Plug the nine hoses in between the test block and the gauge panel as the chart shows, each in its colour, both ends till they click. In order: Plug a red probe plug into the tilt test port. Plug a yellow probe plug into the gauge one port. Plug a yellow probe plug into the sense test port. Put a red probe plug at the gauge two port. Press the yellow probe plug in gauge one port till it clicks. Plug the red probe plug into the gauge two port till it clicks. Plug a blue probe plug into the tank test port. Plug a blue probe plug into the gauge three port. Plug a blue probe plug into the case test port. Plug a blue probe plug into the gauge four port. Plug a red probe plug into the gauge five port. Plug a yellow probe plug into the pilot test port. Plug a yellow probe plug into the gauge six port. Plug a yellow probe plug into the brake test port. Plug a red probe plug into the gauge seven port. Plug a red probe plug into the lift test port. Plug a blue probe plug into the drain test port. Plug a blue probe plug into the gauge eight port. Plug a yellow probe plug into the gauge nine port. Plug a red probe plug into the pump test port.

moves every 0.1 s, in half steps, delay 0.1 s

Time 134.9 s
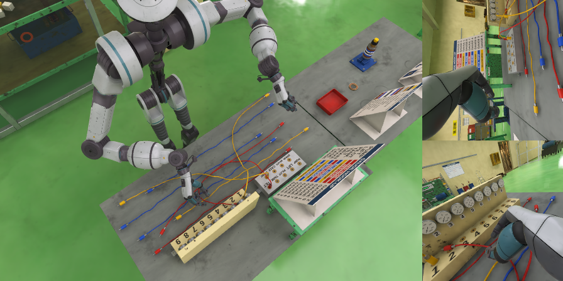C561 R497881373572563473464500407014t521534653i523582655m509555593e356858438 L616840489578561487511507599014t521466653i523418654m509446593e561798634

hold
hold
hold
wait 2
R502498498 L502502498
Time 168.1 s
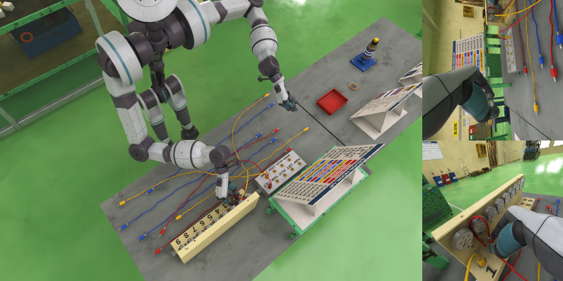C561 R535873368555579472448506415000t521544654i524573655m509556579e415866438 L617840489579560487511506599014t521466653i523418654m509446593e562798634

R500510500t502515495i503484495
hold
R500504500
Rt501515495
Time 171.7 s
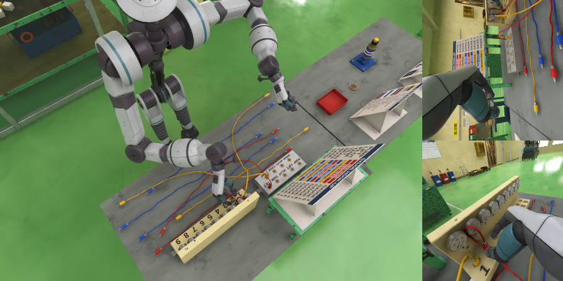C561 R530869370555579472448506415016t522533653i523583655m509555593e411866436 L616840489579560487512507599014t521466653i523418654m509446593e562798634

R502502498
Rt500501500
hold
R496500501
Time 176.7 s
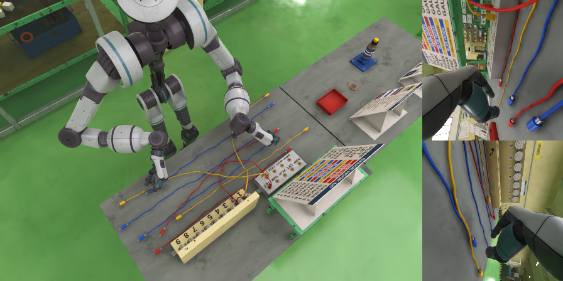C561 R427879389441560447562493422014t522534653i523582655m509555593e328846449 L593879464565560546438506578014t521466653i523418654m509446593e536864572

R496576503i501495499m500500499 L496576503t500496500i500503500
R495576505t500508498i501489497m500500497 L494578503t500499500i499499500
R498542502t500501500i500499500m499500500 L498542500t501494499i501505499m500500499
R500524502500500500500t500504499i500498499m500499500 L500524500t500500501i500500501m499500500
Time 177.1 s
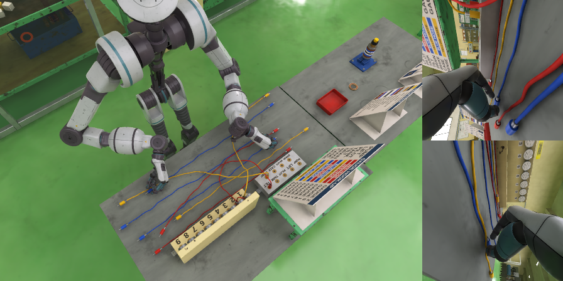C561 R426890389440560447562493422005t522539652i524575653m509555591e328848452 L593891464565560547438506578011t521463653i523419654m509446593e533865573

R500522502t500497501i499504502m500500502e502502500 L500522502t500499500i500501500e501498506
R498516500t501500500i500499500m500499500 L500516502t501491498i501508498m500500498
R498514500t503506499i501493499m500500497 Lt504482495i503518495m500501496
Rt504516496i503483495m500499496 Lt505477492i504524492
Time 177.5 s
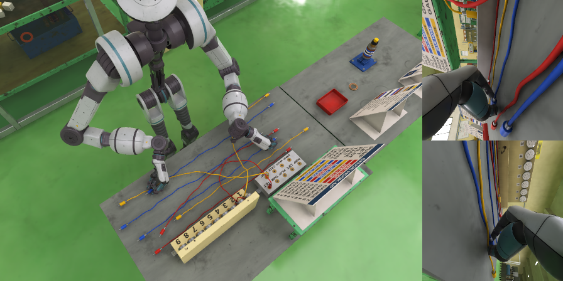C561 R426892389440559446562492422004t519541652i524576654m509554593e329848452 L593893464566560546438507578004t519458652i523421654m508446592e533865573

R498512498t505521493i504478492m500500496 L500510502t503483494m500500496
R498500498t504519494i504478492m500500496 L500500502t503484494i504523492m500500496
R498484500504502499500t504518494i504477492m500500496 L498484502501500504500m500500496
R506454511505504493500m500500496 L494456499495498507500m500500496
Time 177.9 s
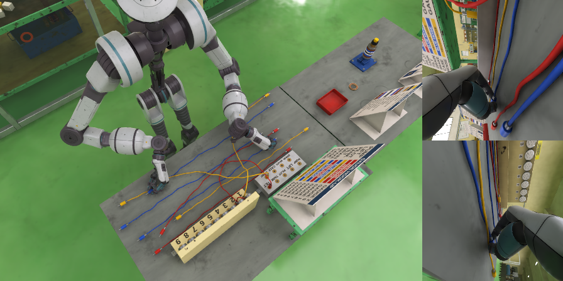C561 R426892389440560446562492422000t519546651i524575654m509554587e329848452 L593892464566560546438507578000t521453651i524423654m508446586e533865574

R516424521503508483500t504516495i503480493m500500496 L489430494488496511500t503485495i503519494m500500496
R522418530503512475500t503514496i502484495m500500496e514512511 L484426491483492516500t503487496i502515495m500500496
R528430531506514470500t504517494i503482493m500500496 L480438490479490520500t503485495i503517494m500500496
R540438519506516466500t504519493i504480492m500500496 L481442485476490521500t503482494i503520493m500499497e490508478
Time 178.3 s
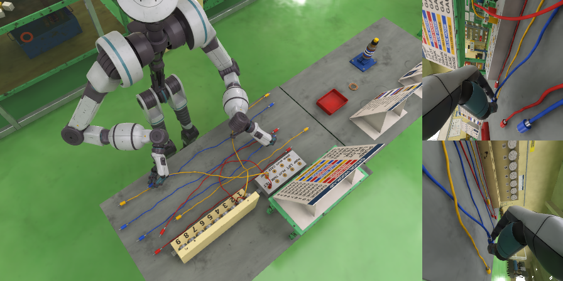C561 R429879394446568451556486418000t520544652i524573654m509554582e330849454 L590880463559569542435509576000t521454651i524425654m509446582e532865572

R552444506507518464500t504521493i504479492m500501497 L481448485474490521500t503481493
R564448494507518464500t504518494i503481493 L483454485474490521500t503482494i503519494m500498498
R573452488508518466500t503512497i501487496m500502499 L482456481474490523500t503486495i503516495
R575458489506516466500t503507498i500492497m500501499e595550504 L482460479474490523500t503487496i502514496
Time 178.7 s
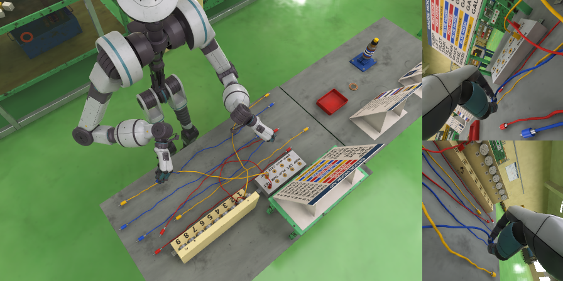C561 R441868395460583461541479411000t520544652i525573654m509555579e340857457 L585871459545584531429513569000t520454651i524425655m509444579e529867567

R574464494505516464500e591544507 L481464477474490521500t503491497i502511496
R569468499507516464500t503509498i501490497 L483468475474490521500t502492498i501509497
R564472506507516464500t502510497 L485472474474490521500t502493498
R561474511507516464500t502509498i501492498 L488472472474490521500i501508498
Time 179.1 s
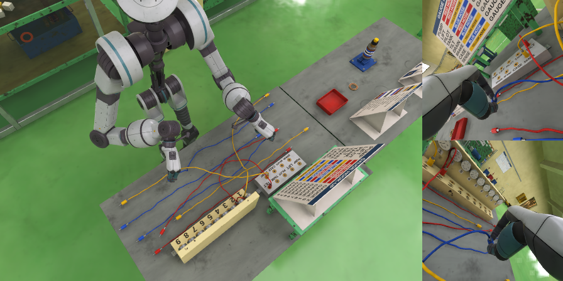C561 R457861395477593470525475406001t520543653i524573654m509556578e359867459 L581864454529594517422513561000t521455652i524424654m509444578e524870560

R558480513507516464500t502510497i501491497 L490478469474490521500t501491498
R554486516508516466500t502513496i502488496e560522537 L493482465474490521500
R550490517508516466500t502510497i502490497 L495486464474490521500e477506464
R546492518507516464500 L497488462472490522500i501510497e495500474
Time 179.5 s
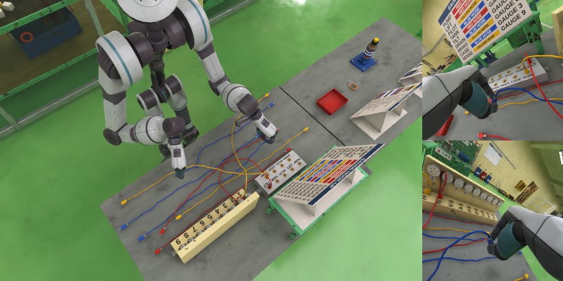C561 R469857398498597476508476403001t520543652i524573654m509556578e374873466 L579860446513599500416511554000t521455652i524424655m509444578e518872551

R542496518509516464500 L501494461472490524500e512496489
R543498514507516464500t503512496i502488496e521506522 L507494460472490524500e522494496
R544502506508516466500t502509497i501492497e510500500 L512496459472490522500t502489496i502511497e518494499
R551510488510516466500e506498476 L514504457472490522500t502487495i502513496m500500501e502498491
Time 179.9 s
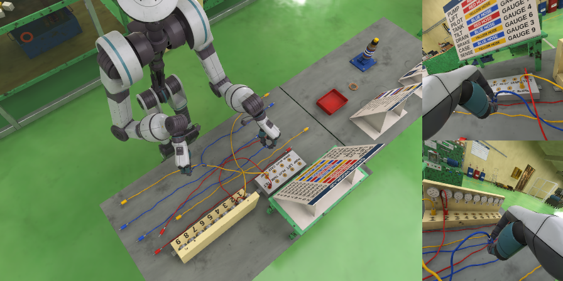C561 R479856401520596481491482402001t520543652i525573655m509556578e383876474 L578858438498598481411507546000t521455652i524424655m509444578e519872547

R559510470509516464500e519500474 L517506452472490522500t502484494i502516495e504498491
R568512450509516464500t502510497i501490497e521496453 L523510451472490522500t503483494i503518494e511496494
R571518437510516466500t503512497i502488496e530496457 L533514451472490522500t503481493i504521493e507496493
R573518423510516466500t503514496i502485495e527490442 L540516452472490522500t503478492i504523492e516494499
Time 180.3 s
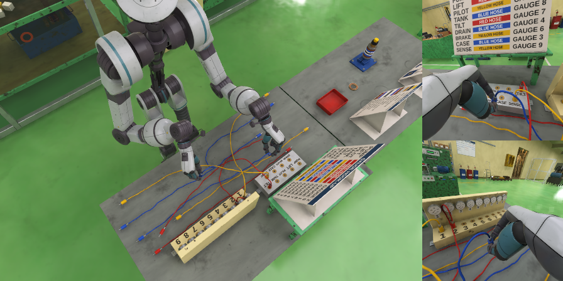C561 R492858394541590484477493403001t520543652i524573654m509556578e386875469 L582859427485592463408501538000t521454652i524424655m509444579e522871546

R569520415510516468500t503517495i503483494e534492453 L541518451474490521500e518492497
R564522408507512474500t503519494i503481493e540492454 L544520455479492516500
R560520409504508481500t504521492i504479492e541490449 L544518455484494511500
R552518412502506489500i503479492e532482435 L541520459
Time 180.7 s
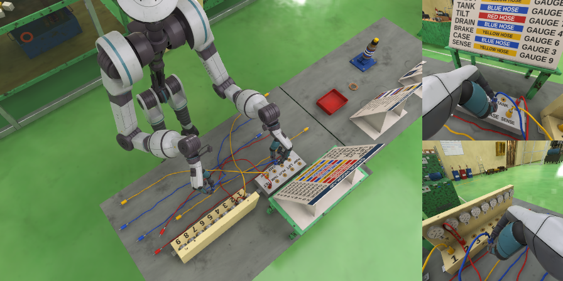C561 R507862377556581485467504406000t520544652i525573654m509556578e394874458 L590862417476582447406494534000t520453652i524425655m509444579e525870543

R544514422501502496500t504522492i503478491e526478432 L537516462496498501500
R533510441e521482451 L527510472
R519510462e515490475 L517510482
R509504482e510498490 L509504492
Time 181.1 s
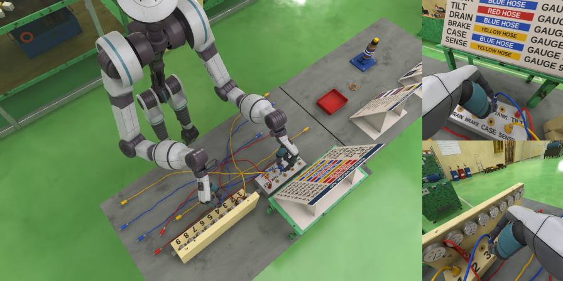C561 R516865363558580485466507406000t519544652i525573654m509556578e400870446 L597865410475580446406493533000t520453652i524425655m509444579e528868537

Re504498497 Lt504485495i502516495m500500499
Rt505515495i502484494 Lt504491497i501509497
R500498498t505508498i501491497
Lt504491497
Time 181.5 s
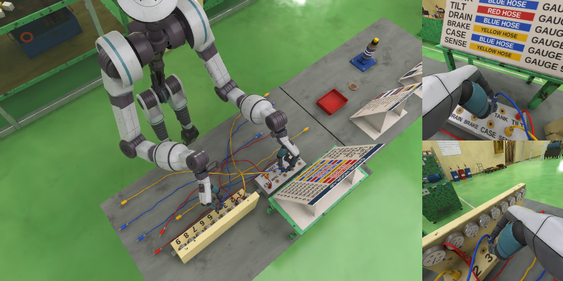C561 R516865362558580484466506406000t519544652i525573654m509556578e401870445 L598865409476580445406494533000t520454652i524424655m509444578e528868536

Rt504509498
hold
R502500500500502500500t503512497i501490497 L498500498498500500500t503489497i502511497m500500501
R520504496504504501500i501489497 L488506482496502501500t502488496
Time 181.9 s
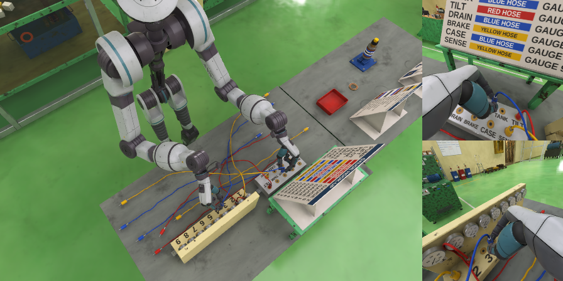C561 R516865362558580484466506406001t521543653i525573654m509556578e401870445 L598865409476580445406494532000t521454652i524424655m509444578e528868536

R539508492506508501500t503513496e538490474 L477512466496504499500i502512497e506498501
R547516489506508501500t503514496i502487496e533484459 L476520458496504499500e518496509
R539524490506508501500t503512496i502488496e527486470 L481528467496504499500t503487496i502514496e512498510
R522528496e519496492 L488528480t503484494i502517494e497502505
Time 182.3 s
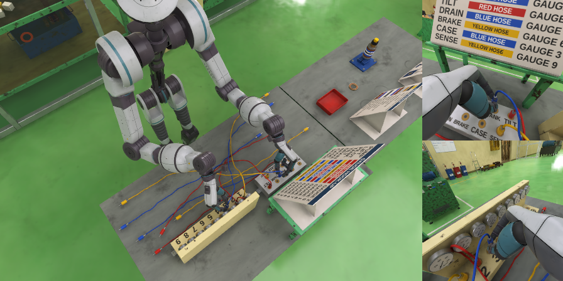C561 R523867360557581484462510408001t520543653i524573655m509556578e406868441 L594868403475579444406495535000t521454652i524424655m509444579e529867537

R508520500502502500500t503514496i502487496e507500503 L495522493t503481493i503520493
R498522502t503517494i502484494 L498520500t503484494i503516494
R498518500t503512496i502488496 L498520500t502488496i502511496m500500499
R500516500 L500514500
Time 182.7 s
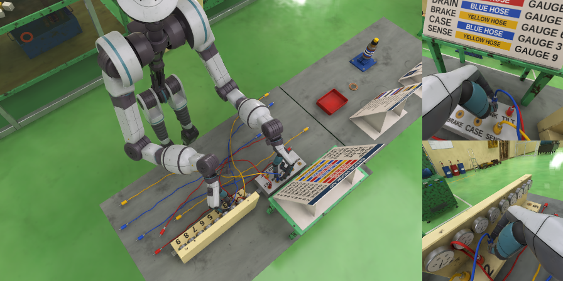C561 R525872360557581485460511409000t520544652i524573655m509556578e408868440 L592873401474578443407495536000t521454652i524424655m509444579e528868537

R500514500i502489496 L500514500i501512497
hold
hold
Rt503515495i502486495 Lt503486495i503516495m500500501
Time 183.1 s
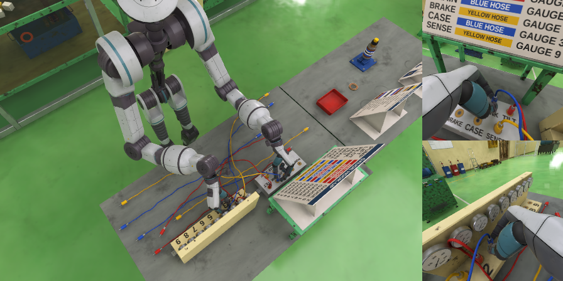C561 R525874360557581485460511409001t520543652i525573654m509556578e407868441 L592875401474578443407496536000t521453652i524424655m509444578e528868538

Rt503512497i501488497 Lt503483494i503519494
Rt503515495i502486495 Lt504480492i504522492
Rt503518494i502483494 Lt505477491i504524491
Rt504521492i504480492 Lt505474490i504526490
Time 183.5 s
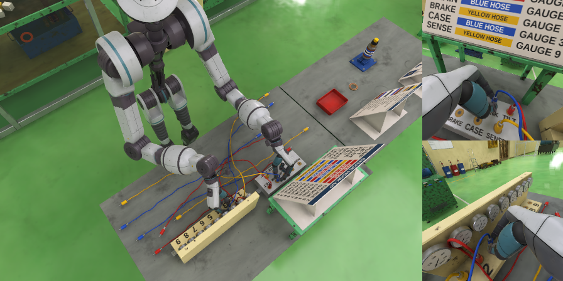C561 R525874360557581485460511409000t520543652i524573654m509556578e407868441 L592875401474578443407496536000t520453652i524424655m509444579e528868538

Rt504524491i504477491 Lt505473489i504528489
Rt505527490i505475490
Rt505525490
Rt505522492i501478491
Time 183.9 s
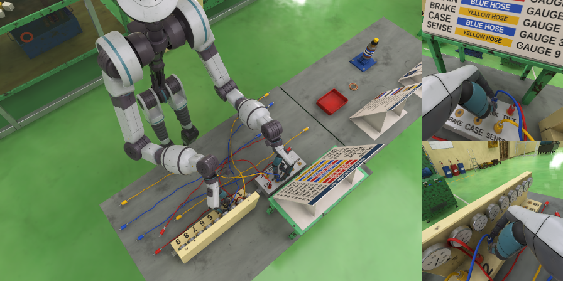C561 R525874360557581485460511409000t519545652i531572655m509556578e407868441 L592875401474578443407496536000t520452652i524424655m509444579e528868538

Rt507521492i494478490
Rt510514496i493483493
Rt512513496i498485494 Lt506478491i504523491
Rt511511497i500491497 Lt506475490i505526490
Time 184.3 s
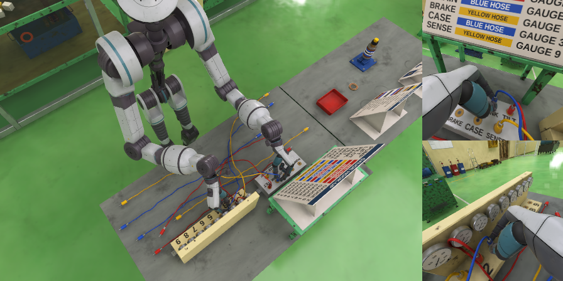C561 R525874360557581485460511409000t520550651i526565652m509556578e407868441 L592875401474578443407496536000t520452652i524424655m509444579e527868538

Rt502506499i500495499 Lt506474489i505528489
hold
Rt500495503i499506503m500498515 Lt505480492i502522492m500500499
Rt501499502i499502502 Lt505486495i502515495m500500498
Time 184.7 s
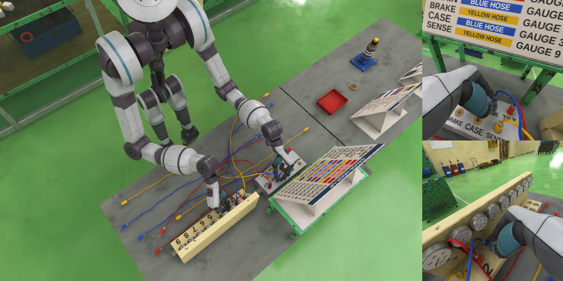C561 R525874360557581485460511409000t520550651i525565653m509556578e407868441 L592875401474578443407496536000t520452652i524424655m509444579e528868538

Rt501501502i499500502 L500502500t505490497i502512497m500500499
Rt501504500i500496500 Lt504489496
Rt501506498i501493498m500501500 Lm500500501
Rt502518494i503481493m500500497 Lt503486495i502515495
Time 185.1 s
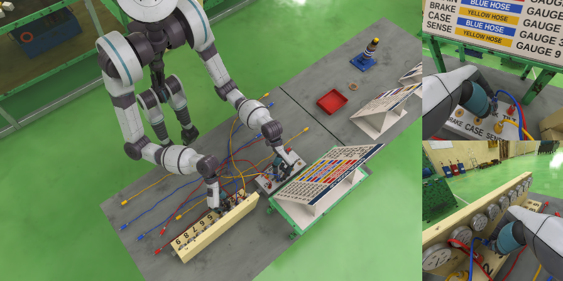C561 R525874360557581485460511409000t521549654i525567656m509554593e407868441 L592875401474578443407496536000t521453652i524423655m509444577e528868538

Rt502519493i503480492m500499496 Lt504483494i503519494
Rt502514495i503486495m500500496 Lt504480492i503521492
Rm500500497 Lt505477491i504524491
R494498501t502506497i501493497m500500499 L498506500t505475489i504526490
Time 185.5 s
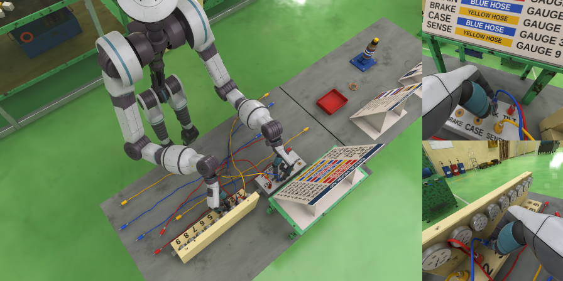C561 R525874360557581485460511409000t521551653i525565655m509554589e407868441 L592875401474578443407496536000t521453652i524424655m509444578e528868538

R488496502t501493500i498509501m500500503 L498510500t506473488i505527489
R482490503t500484501i497516501m500500505 L498514500
R478486504i497519501 L498514498t504480492i504521493
R478484504i499510499 L500510498t501493498i500507498
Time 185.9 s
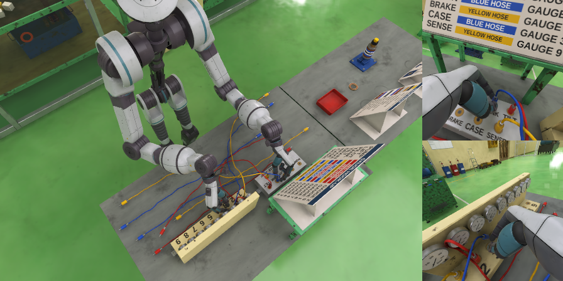C561 R523873360557581485460511409002t521542653i524575656m509554592e406868442 L592876401475578443407496536000t521452651i525424655m509444578e527868538

R479486506t500495500 L500502498500500500500t500501500i499500500
R479484506 L500498498i499500500
R478484504 L500492498t500501500i499500500
L499478494t500501500i500500499
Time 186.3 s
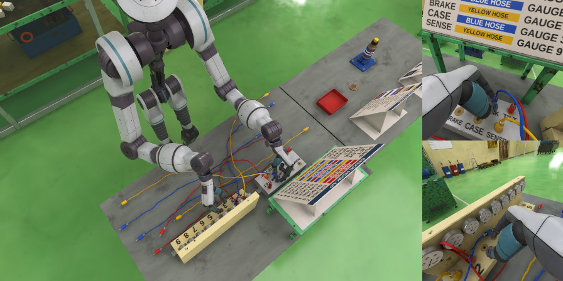C561 R518870362557581485460511409013t521534653i523581655m509554593e403869442 L592876401475578443407496536001t521454652i524422655m509444578e527868538

L497466493i501506498m500502514
R500500500 L497474493t502492498i502514496m500502511
Lt502488497i502517496m500501505
L500504500t502486496i502516495m500500496
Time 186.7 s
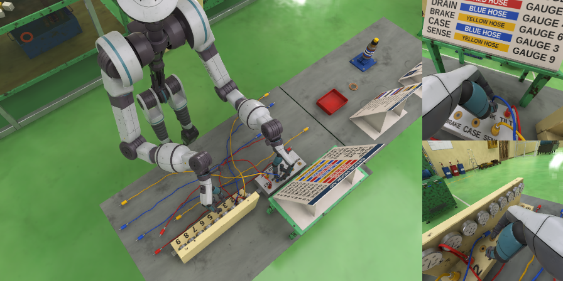C561 R517869362557581485460511409013t521534653i523581655m509554593e402869442 L592871400475578443407496536000t521453652i524428654m509446589e528868536

Lt502488496i502513495m500500496
L500506500t502486496i503514495m500500496
L500508500t502483494i503517493m500500496
L500518500t502480492i503520492
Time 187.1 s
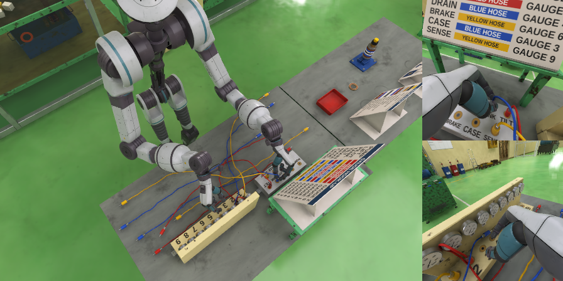C561 R517869362557581485460511409013t521534653i523581655m509554593e402869442 L592872400475578442407496536000t522453652i525429654m509446583e528868536

L500532500t502477491i503523490m500499497
L500542500t503475490i505525489m500499498
L500548500m500499498
L500538500
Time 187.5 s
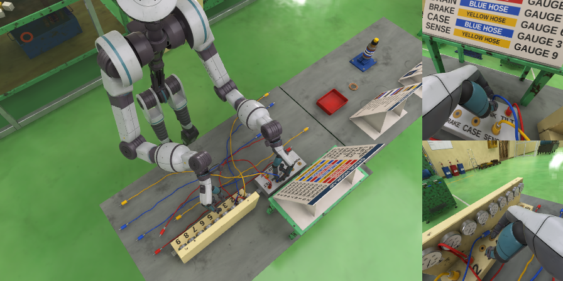C561 R517869362557581485460511409013t521534653i523581655m509554593e401869442 L592875400475577442407497536000t523452652i525430653m509445580e527868537

L498530502m500499499
L498512502t500484493i503515494m500500502
L499494506t498500499i500500499m500500505
L506480521t498512501i499489502m500503510
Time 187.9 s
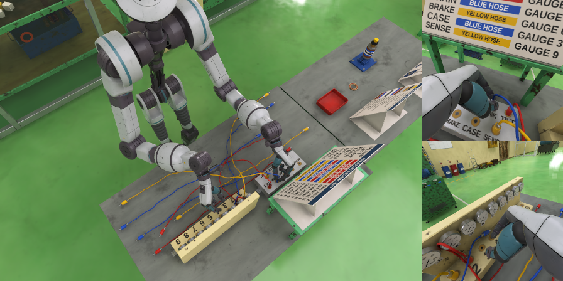C561 R516870362557581485460511409013t521534653i523581655m509554593e401869443 L592875400475577442407497536000t524453652i525430653m509444580e527868537

L513472536t498514502i498488502m500501511
L512474532t498514502i498488502
L503490516t499506500i499495500
Lt500501500i500499500m500500502
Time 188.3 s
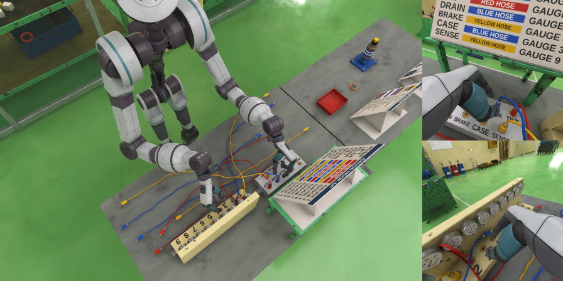C561 R517868362557581485460511409013t521534653i523581655m509554593e402869442 L594870405475578442407496536015t521466654i523417655m509446591e529868540

Li500502500
Li500501500
hold
hold
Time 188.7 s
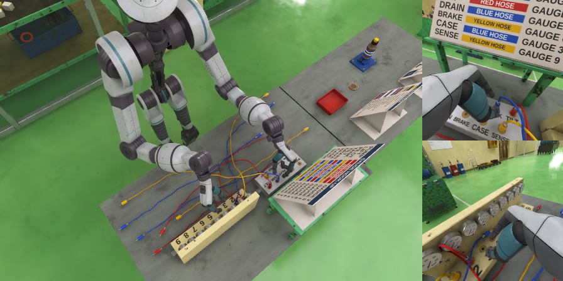C561 R517869361557581485460511409013t521534653i523581655m509554593e402869442 L594871405475578443407496536014t521466653i523418655m509446593e529868540

R499504504 L501502504
hold
hold
hold
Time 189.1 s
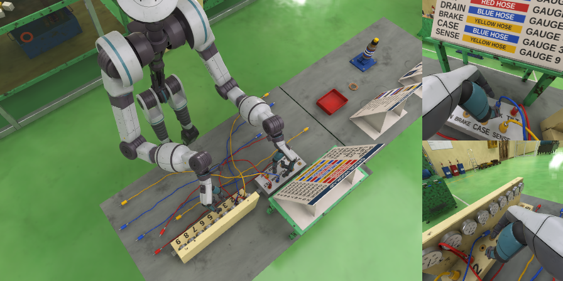C561 R517869362557581485460511409013t521534653i523581655m509554593e401869442 L594871405475578443407496536014t521466653i523418655m509446593e529868540

R496496509487492507500t500503500i500499500e476496490
R491490518476484513500t500505500i500496500e456492484
R490488522469480518500t500502500i500499500e450492483
R494488522469480516500t501507498i501495499m500500499e454492484
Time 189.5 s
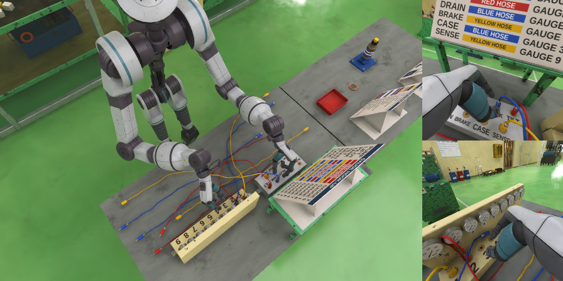C561 R516867364553582480466499406009t521537653i523579655m509554593e397868441 L594871405474578443407496536014t521466653i523418655m509446593e529868540

R496492523469480516500t500501500i500500501m500501500
R500492520469480516500t500503500i500498500
R502492520470478516500t501507498i501493498m500500498
R504494520470478516500t500499500i500499500m500500501
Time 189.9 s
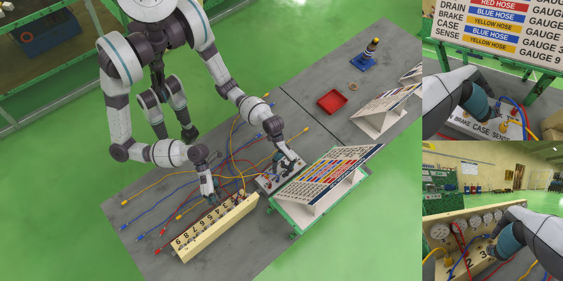C561 R515865368547582468481474405006t522540653i523578655m509555593e389867438 L594871405475578442407496536014t521466653i523418655m509446593e529868540

R506496519469480516500m500500501e465484478
R508496519469480516500
R509496515469480516500
R511498514470478516500
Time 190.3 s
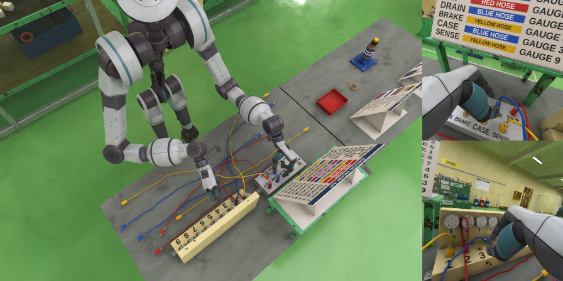C561 R516864371542580457499453412006t522539653i524577655m509555593e382864434 L594871405475578443407496536014t521466653i523418655m509446593e529868540

R513500514470478516500
R512500512470478516500
R512504510469480516500e477480476
R514504508469480516500e479480474
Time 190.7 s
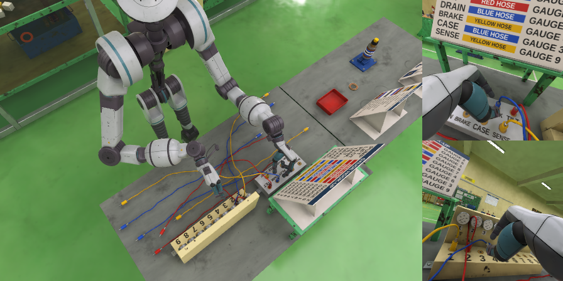C561 R518863373540574446517436425006t522539653i524577655m509555593e378861430 L594871405475578443407496536014t521466653i523418655m509446593e529868540

R514506508470480516500e481480473
R515508505470478516500
R515508503470478514500
R516510501469478516500
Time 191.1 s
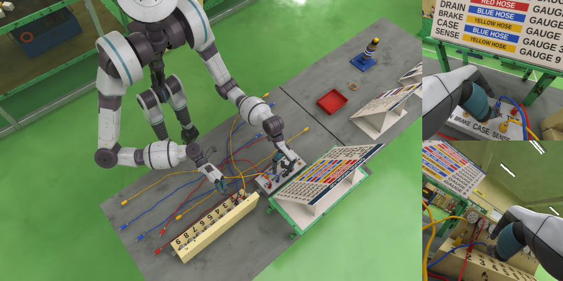C561 R521864374540566436535425444007t522539653i524577655m509555593e374857424 L594871405475578443407496536014t521466653i523418655m509446593e529868540

R514512499469480516500
R515512495469480516500
R515516493470478516500e488474468
R514518489470478516500e489472465
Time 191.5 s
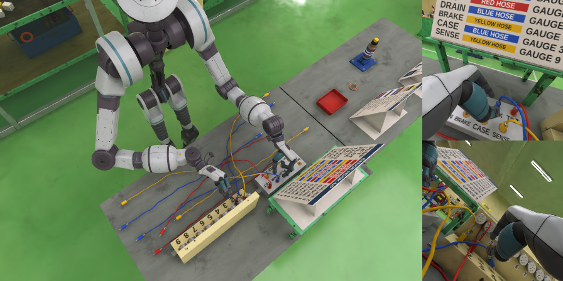C561 R525866373542555428550420468007t522539653i524577655m509555593e372853420 L594871405475578443407496536014t521466653i523418655m509446593e529868540

R512516488474480513500
R508516488478484512500
R507512493483488509500
R505508495487490507500
